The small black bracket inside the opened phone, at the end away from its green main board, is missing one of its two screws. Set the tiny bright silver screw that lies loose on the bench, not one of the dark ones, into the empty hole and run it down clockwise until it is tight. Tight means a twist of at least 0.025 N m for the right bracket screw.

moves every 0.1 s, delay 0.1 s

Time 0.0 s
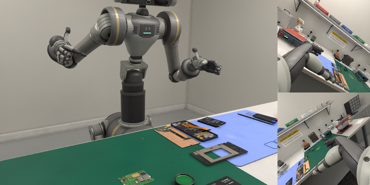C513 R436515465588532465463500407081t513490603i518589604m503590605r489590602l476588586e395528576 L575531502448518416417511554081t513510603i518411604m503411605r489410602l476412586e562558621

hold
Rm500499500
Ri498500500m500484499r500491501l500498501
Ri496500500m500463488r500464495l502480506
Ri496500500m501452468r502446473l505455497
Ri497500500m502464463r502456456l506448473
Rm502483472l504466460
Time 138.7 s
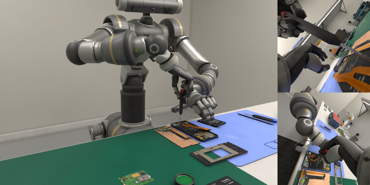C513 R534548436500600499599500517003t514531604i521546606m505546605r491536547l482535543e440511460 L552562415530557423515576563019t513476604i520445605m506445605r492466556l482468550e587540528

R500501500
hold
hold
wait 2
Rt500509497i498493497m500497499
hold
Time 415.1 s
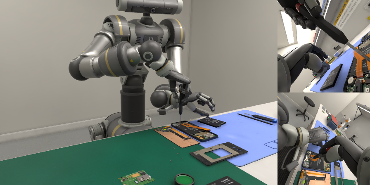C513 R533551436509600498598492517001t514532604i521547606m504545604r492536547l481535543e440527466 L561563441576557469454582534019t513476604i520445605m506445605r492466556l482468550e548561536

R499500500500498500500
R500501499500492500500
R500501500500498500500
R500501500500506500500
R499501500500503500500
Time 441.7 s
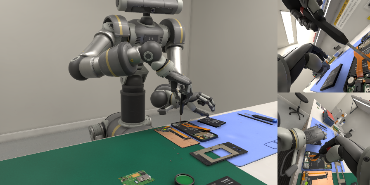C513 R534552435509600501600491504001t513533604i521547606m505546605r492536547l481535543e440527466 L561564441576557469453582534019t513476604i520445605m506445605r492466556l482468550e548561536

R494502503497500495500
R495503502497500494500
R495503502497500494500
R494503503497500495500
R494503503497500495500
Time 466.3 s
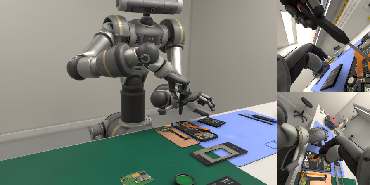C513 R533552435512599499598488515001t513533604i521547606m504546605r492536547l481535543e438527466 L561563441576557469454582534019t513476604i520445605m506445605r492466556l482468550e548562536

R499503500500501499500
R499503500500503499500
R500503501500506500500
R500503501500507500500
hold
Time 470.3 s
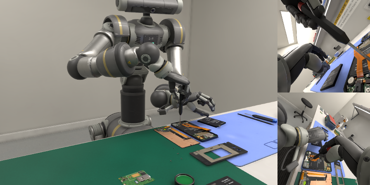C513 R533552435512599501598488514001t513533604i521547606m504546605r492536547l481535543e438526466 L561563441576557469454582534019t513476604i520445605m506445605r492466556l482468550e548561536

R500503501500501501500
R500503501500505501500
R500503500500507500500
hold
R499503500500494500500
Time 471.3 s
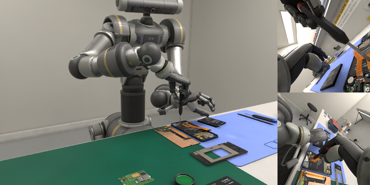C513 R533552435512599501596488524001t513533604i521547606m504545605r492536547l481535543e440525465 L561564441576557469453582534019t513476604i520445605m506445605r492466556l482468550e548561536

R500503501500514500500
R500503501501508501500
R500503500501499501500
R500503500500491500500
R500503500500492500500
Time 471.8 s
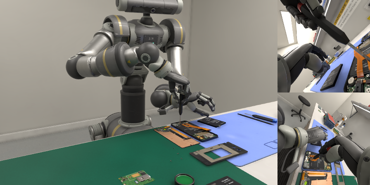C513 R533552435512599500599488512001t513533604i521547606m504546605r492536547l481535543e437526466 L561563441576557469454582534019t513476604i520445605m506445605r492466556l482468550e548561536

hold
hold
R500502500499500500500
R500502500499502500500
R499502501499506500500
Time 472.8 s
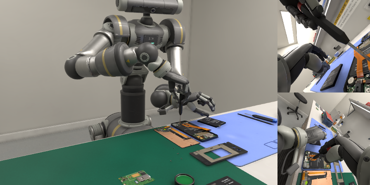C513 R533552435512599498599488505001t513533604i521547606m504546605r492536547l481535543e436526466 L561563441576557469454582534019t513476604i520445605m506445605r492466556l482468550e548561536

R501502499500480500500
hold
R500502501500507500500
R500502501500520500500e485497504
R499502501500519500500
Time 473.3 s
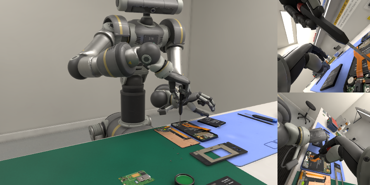C513 R533552435512599499598488518001t513533604i521547606m504546605r492536547l481535543e439526465 L561564441576557469454582534019t513476604i520445605m506445605r492466556l482468550e548561536

R499502501500511500500
R500502500501498500500
R500502499500488500500
R501501499500490500500
hold
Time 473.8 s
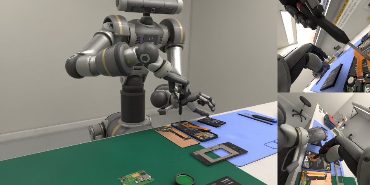C513 R533552435513599499598488514001t513533604i521547606m504546605r492536547l481535543e437525466 L561564441576557469454582534019t513476604i520445605m506445605r492466556l482468550e548561536

hold
hold
R499502500501500500500
R499502500501502499500
R499502500501506499500
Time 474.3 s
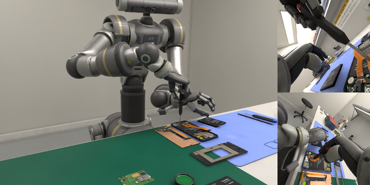C513 R533552435513599500598487515001t513533604i521547606m504546605r492536547l481535543e437525466 L561563441576557469453582534019t513476604i520445605m506445605r492466556l482468550e548561536

R499502500500510499500
R500502500500510500500
R500502500500506500500
R500502499500492500500
R500502499500480500500
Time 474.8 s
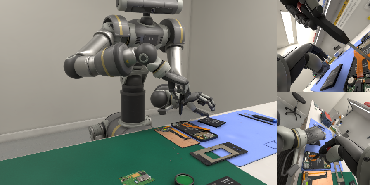C513 R533552435514599499599486503001t513533604i521547606m504546605r492536547l481535543e435525467 L561563441576557469454582534019t513476604i520445605m506445605r492466556l482468550e548561536

R501502499500481500500
R500501500500490500500
R499502500500506501500
R500502500500520501500
R500502501500519500500
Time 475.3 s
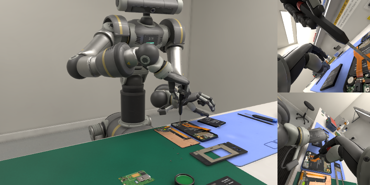C513 R533552435514599500598487515001t513533604i521547606m504546605r492536547l481535543e438525466 L561564441576557469454582534019t513476604i520445605m506445605r492466556l482468550e548561536

R500502501500511499500
R500502499500498500500
R499502499500488501500
R500502499500490500500
R500502500501496500500
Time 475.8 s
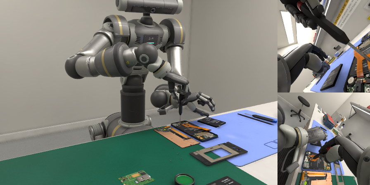C513 R532552435514599500598486512001t513533604i521547606m504546605r492536547l481535543e436525466 L561563441576557469454582534019t513476604i520445605m506445605r492466556l482468550e548561536

hold
hold
R501502500499501501500
R502502501498503502500e499496498
R502502501499506502500
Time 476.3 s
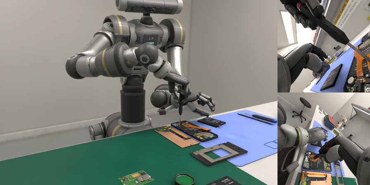C513 R533552436513599500598487512001t513533604i521547606m504546605r492536547l481535543e437525466 L561564441576557469453582534019t513476604i520445605m506445605r492466556l482468550e548561536

R501502500500508501500
R500502500500508500500
R499502500500505500500
R499502500500493500500
R500502499500482501500
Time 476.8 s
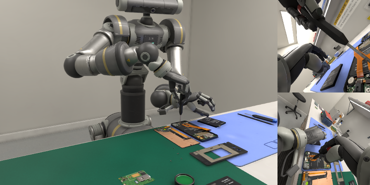C513 R533552436512599498599488503001t513533604i521547606m504546605r492536547l481535543e435524466 L561563441576557469454582534019t513476604i520445605m506445605r492466556l482468550e548561536

R501502499500483501500
R500502500500491500500
R499502500500506500500
R499502500500518500500
R500502500500517500500
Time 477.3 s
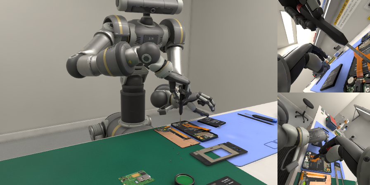C513 R533552436512599499598488513001t513533604i521547606m504546605r492536547l481535543e438524465 L561563441576557469454582534019t513476604i520445605m506445605r492466556l482468550e548561536

R500502500500509500500
R500502500500498500500
R500502499500490500500
R500502499500491500500
hold
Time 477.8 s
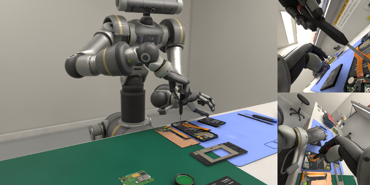C513 R533552436512599498599488510001t513533604i521547606m504546605r492536547l481535543e436525466 L561563441576557469454582534019t513476604i520445605m506445605r492466556l482468550e548561536

hold
hold
R501503500500500502500
R501503500499502503500
R500503500499504502500
R499503500500506501500
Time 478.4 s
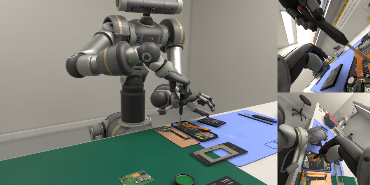C513 R533552436510599498599490510001t513533604i521547606m504546605r492536547l481535543e437524465 L561563441576557469454582534019t513476604i520445605m506445605r492466556l482468550e548561536

R500503500500507500500
R500503500500505500500
R500503500500495501500e502497498
R500503499500485501500
R500503499500485500500
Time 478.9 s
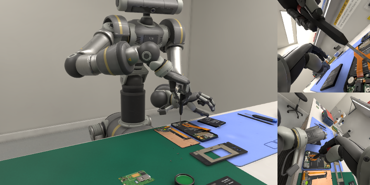C513 R533552436510599497599490506001t513533604i521547606m504546605r492536547l481535543e436524465 L561563441576557469454582534019t513476604i520445605m506445605r492466556l482468550e548561536

R500503500500492500500
R499503500500505500500
R499503500500515500500
R499503500500515500500
R500503500500508501500
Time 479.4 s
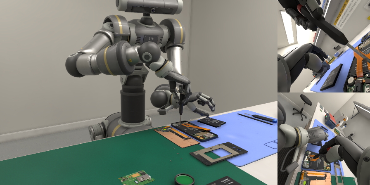C513 R533552436510599497599490512001t513533604i521547606m504545605r492536547l481535543e437523465 L561564441576557469453582534019t513476604i520445605m506445605r492466556l482468550e548561536

R500503499500498501500
R500503499500491500500
R500503499500493500500
hold
hold
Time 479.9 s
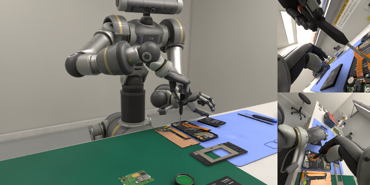C513 R533552436510599497599490510001t513533604i521547606m504545605r492536547l481535543e437524465 L561563441576557469454582534019t513476604i520445605m506445605r492466556l482468550e548561536

R499503500501497500500
R499503500501496500500
R499503499500500500500
R499503500500505500500
R499503500500507500500
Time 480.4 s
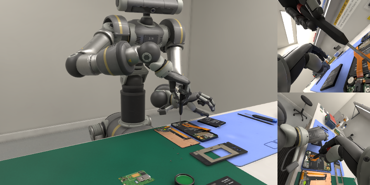C513 R533552435511599498599490512001t513533604i521547606m504545605r492536547l481535543e437524465 L561563441576557469453582534019t513476604i520445605m506445605r492466556l482468550e548561536

hold
R500503499500494501500
R500503499500485501500
R500503499501486500500
R500503500500492500500
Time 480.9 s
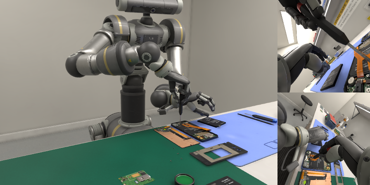C513 R533552435510599498598490516001t513533604i521547606m504545605r492536547l481535543e438524465 L561563441576557469454582534019t513476604i520445605m506445605r492466556l482468550e548561536

R500503500500501501500
R500503500500508501500
R499503500500508500500e493497501
R499503500
hold
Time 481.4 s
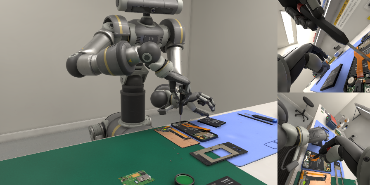C513 R533552436511599498598490515001t513533604i521547606m504545605r492536547l481535543e437523465 L561563441576557469454582534019t513476604i520445605m506445605r492466556l482468550e548561536

hold
hold
R500503499501502500500
R499503499501505500500
R499503500501507500500
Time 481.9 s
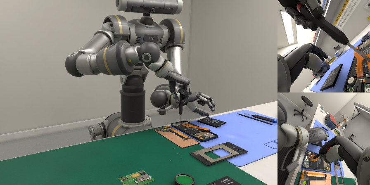C513 R533552436511599498599489513001t513533604i521547606m504545605r492536547l481535543e437523465 L561563441576557469454582534019t513476604i520445605m506445605r492466556l482468550e548561536

R499503500500507500500
R500503500500507500500
hold
R500503500500494500500
R500503499500485501500
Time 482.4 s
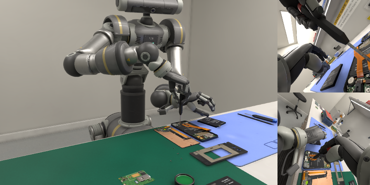C513 R533552435511599497599489502001t513533604i521547606m504546605r492536547l481535543e435523466 L561563441576557469454582534019t513476604i520445605m506445605r492466556l482468550e548561536

R500503499500486501500
R500503499500492500500
R499503500500501500500
R500503500500508500500
R500503500500508500500
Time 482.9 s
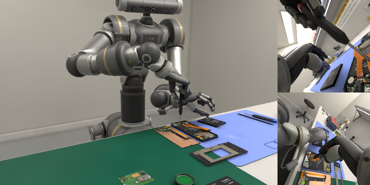C513 R533552435512599499598489517001t513533604i521547606m504545605r492536547l481535543e438523465 L561563441576557469454582534019t513476604i520445605m506445605r492466556l482468550e548561536

hold
hold
R499503500500502501500
R499503501500505501500
R499503501500507500500
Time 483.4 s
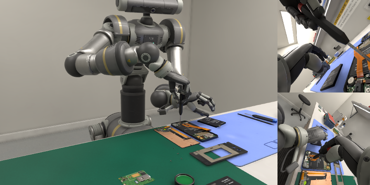C513 R533552435511599498599489509001t513533604i521547606m504546605r492536547l481535543e436523465 L561563441576557469454582534019t513476604i520445605m506445605r492466556l482468550e548561536

R500503500500508500500
R500503500500507500500
R500503500500504500500
R500503500500494501500
R500503499500485501500
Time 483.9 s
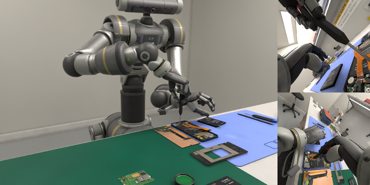C513 R533552436512599496599488498001t513533604i521547606m504546605r492536547l481535543e434523466 L561563441576557469454582534019t513476604i520445605m506445605r492466556l482468550e548561536

R500503499500486500500
R500503499500492500500
R499503500500501501500
R500503500500509500500
R500503500500508500500e494497501
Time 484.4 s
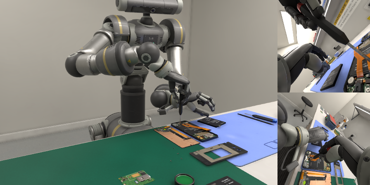C513 R533552436511599498599489513001t513533604i521547606m504545605r492536547l481535543e437523465 L561563441576557469454582534019t513476604i520445605m506445605r492466556l482468550e548561536

hold
hold
hold
hold
R499503500500497500500
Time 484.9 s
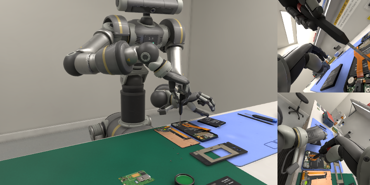C513 R533552436511599497599489506001t513533604i521547606m504545605r492536547l481535543e435522465 L561563441576557469454582534019t513476604i520445605m506445605r492466556l482468550e548561536

R499503500500495500500
R500503499500499500500
R500503500500505500500
R499503500500507500500
R499503500
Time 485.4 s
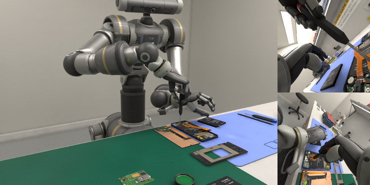C513 R533552436512599497599488506001t513533604i521547606m504545605r492536547l481535543e435523465 L561564441576557469453582534019t513476604i520445605m506445605r492466556l482468550e548561536

R500503499500494500500
R500503499500485501500
R501503499500486501500
R501503500500492500500
R499503500500501500500
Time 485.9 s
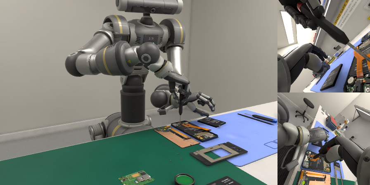C513 R533552435512599498598488518001t513533604i521547606m504545605r492536547l481535543e437523465 L561563441576557469454582534019t513476604i520445605m506445605r492466556l482468550e548561536

R499503500500508500500
R500503500500508500500
hold
hold
R499503500501502501500
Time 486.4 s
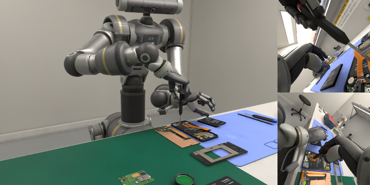C513 R533552435513599497599488511001t513533604i521547606m504545605r492536547l481535543e436523465 L561563441576557469454582534019t513476604i520445605m506445605r492466556l482468550e548561536

R499503500502505501500
R500503500501507500500
R500503500500508500500
R500503500500507500500
R500503500501504500500
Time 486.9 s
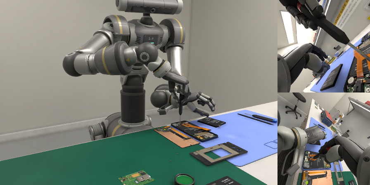C513 R533552436512599497599488501001t513533604i521547606m504546605r492536547l481535543e434523466 L561563441576557469454582534019t513476604i520445605m506445605r492466556l482468550e548561536

R499503499500494501500
R499503499500485501500
R500503499500486500500
R501503500500492500500
R500503500500501501500
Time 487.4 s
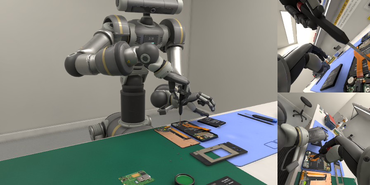C513 R533552435513599499598488514001t513533604i521547606m504545605r492536547l481535543e436523465 L561564441576557469453582534019t513476604i520445605m506445605r492466556l482468550e548561536

R500503500500508501500e494497501
R499503500500508500500 Le504499499
hold
hold
hold
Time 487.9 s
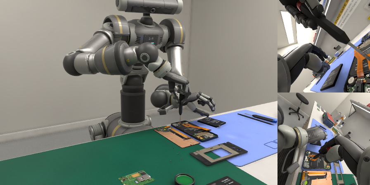C513 R533552435512599498599488507001t513533604i521547606m504545605r492536547l481535543e435522465 L561564441576557469453582534019t513476604i520445605m506445605r492466556l482468550e549561536

hold
R500503499500498501500
R501503499
R501503500501501501500
R500503501501505500500
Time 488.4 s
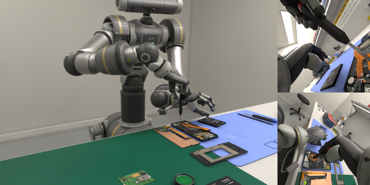C513 R533552435512599498599488508001t513533604i521547606m504545605r492536547l481535543e436522465 L561563441576557469453582534019t513476604i520445605m506445605r492466556l482468550e549561536

R500503500500507500500
hold
R500503500500494501500
R499503500500485501500
R500503499500486500500
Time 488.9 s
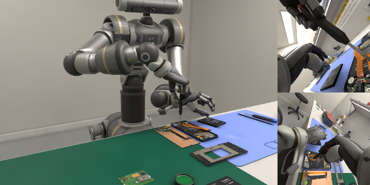C513 R533552436511599498599489508001t513533604i521547606m504545605r492536547l481535543e435522465 L561563441576557469454582534019t513476604i520445605m506445605r492466556l482468550e549561536

R500503499500492500500
R500503500500501500500
R500503500500508500500
R500503500500508501500
hold
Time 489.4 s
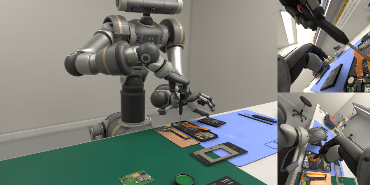C513 R533552435512599499598488513001t513533604i521547606m504545605r492536547l481535543e436522465 L561563441576557469453582534019t513476604i520445605m506445605r492466556l482468550e549561536

hold
hold
R499503499501500499500
R498503499501502499500
R498503499500505500500
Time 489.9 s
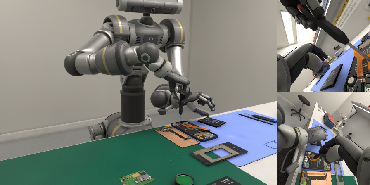C513 R533552435512599499599488509001t513533604i521547606m504545605r492536547l481535543e436522465 L561563441576557469453582534019t513476604i520445605m506445605r492466556l482468550e549561536

R499503500500507500500
R500503501500507500500
R500503500
R500503499500494500500
R500503499501485501500
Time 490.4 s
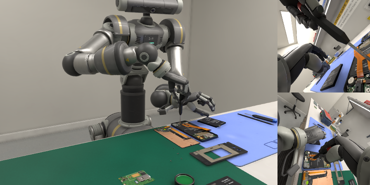C513 R533552435513599497599487501001t513533604i521547606m504545605r492536547l481535543e434523466 L561563441576557469454582534019t513476604i520445605m506445605r492466556l482468550e549561536

R500503499500485501500
R500503500500492500500
R499503500500502500500e497497500
R500503500500508500500
R500503500500507500500
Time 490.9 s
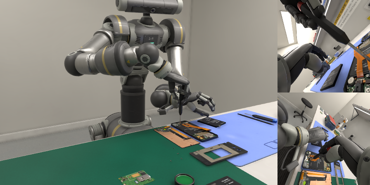C513 R532552435513599499598487513001t513533604i521547606m504545605r492536547l481535543e436522465 L561563441576557469454582534019t513476604i520445605m506445605r492466556l482468550e549561536

hold
hold
R500503500500501501500
R500503500500502501500
R500503500500504500500
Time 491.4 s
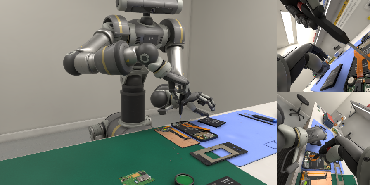C513 R533552435513599499599488508001t513533604i521547606m504545605r492536547l481535543e435522465 L561563441576557469454582534019t513476604i520445605m506445605r492466556l482468550e549561536

R500503500500507500500
R499503501500507500500
R499503501500504501500
R500503499500494501500
R501503499500485500500
